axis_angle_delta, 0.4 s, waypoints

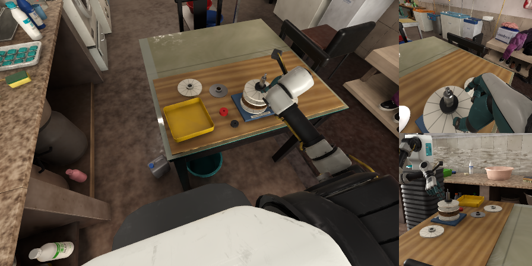R 478 -474 165, 47 17 -87, 33 -94 0, 41, tips 15 8 124, 15 85 125, 6 43 74, -10 40 66, -22 40 59. Base. Camera 67 -27 671, 49 -16 -86, -31 -95 0

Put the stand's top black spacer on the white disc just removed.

position: 3.2 1.4 -2.4; rotation: 0.49 0.15 0.86 0.1; gripper: 4.1; thumb: 0.0 0.0 0.0; index: 0.0 0.0 0.0; middle: 0.0 0.0 -0.1; ring: 0.0 0.0 0.0; little: 0.0 0.0 0.0
base: 0.0 0.0 0.0
